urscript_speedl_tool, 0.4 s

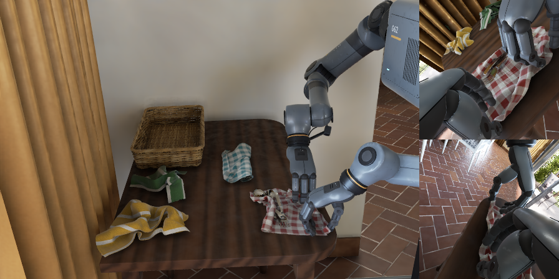R 242 624 1022, 0 100 0, -5 0 -100, 26, tips 16 25 123, 25 68 124, 6 68 125, -15 68 121. L 252 625 879, 0 100 1, 98 0 -19, 27, tips 17 -25 123, 25 -68 125, 6 -68 125, -14 -68 121. Base. Camera 648, -2 40 92, 100 4 0

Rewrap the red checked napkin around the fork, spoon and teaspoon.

speedl(in_tool([0.002, 0.000, -0.022, 0.00, 0.00, 0.00]), a=5) # right
rq_move(173) # right
set_thumb([0.000, -0.005, 0.000]) # right
set_index([-0.001, 0.007, 0.000]) # right
set_middle([0.000, 0.007, -0.002]) # right
set_ring([0.000, 0.005, 0.000]) # right
speedl(in_tool([0.000, 0.005, -0.040, 0.00, 0.00, 0.00]), a=5) # left
rq_move(174) # left
set_thumb([0.000, 0.004, 0.000]) # left
set_index([-0.001, -0.005, 0.000]) # left
set_middle([0.000, -0.004, 0.001]) # left
set_ring([-0.001, -0.007, 0.000]) # left
set_base([0.000, 0.000, 0.000])
